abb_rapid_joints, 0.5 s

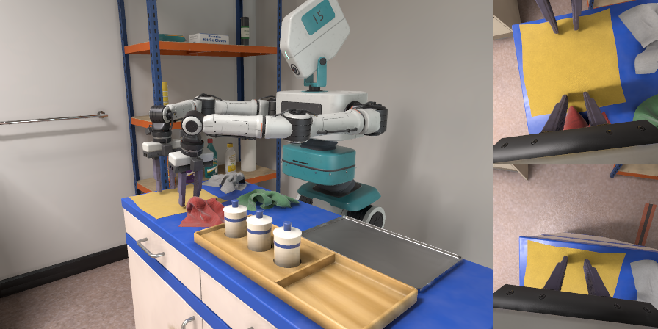R joints 96 28 -97 61 -83 89 -56, 595 -220 22, 0 0 -100, -100 3 0, 40. L joints 89 -6 -81 32 -87 87 -54, 602 -37 23, -1 -22 -97, -100 3 1, 39. Torso joints 218. Base. Camera 1114 934 404, -59 -77 -24, -79 61 -1
T_ROB_R: MoveAbsJ [95.9,27.6,-96.8,60.9,-83.3,89.0,-55.6], vmax, fine, tool0;
T_ROB_R: g_MoveTo 39.7;
T_ROB_L: MoveAbsJ [89.4,-6.1,-81.5,32.0,-87.1,86.7,-54.0], vmax, fine, tool0;
T_ROB_L: g_MoveTo 38.9;
Set_torso [218.0];
Set_base [0.0,0.0,0.0];

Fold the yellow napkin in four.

T_ROB_R: MoveAbsJ [95.2,27.6,-97.0,61.0,-83.6,88.3,-55.6], vmax, fine, tool0;
T_ROB_L: MoveAbsJ [88.9,-6.5,-81.7,31.5,-87.2,86.2,-54.2], vmax, fine, tool0;
Set_base [0.1,0.0,0.0];
